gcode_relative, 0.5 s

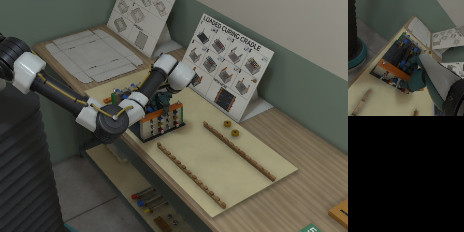R 431 -425 108, 1 1 -100, 42 91 1, 27, tips 15 25 124, 24 67 125, 6 68 125, -10 41 63, -21 39 57. Base. Camera -793 -1185 1138, 70 40 -59, 50 -87 0

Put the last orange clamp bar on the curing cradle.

G91 G1 X4.1 Y8.5 Z19.6 A0.0 B0.0 C0.0 S32.6
M100 (thumb) 0.1 -3.0 0.0
M100 (index) 0.1 3.3 0.0
M100 (middle) 0.0 2.9 0.0
M100 (ring) 0.0 -0.6 1.7
M100 (little) -0.3 0.0 1.0
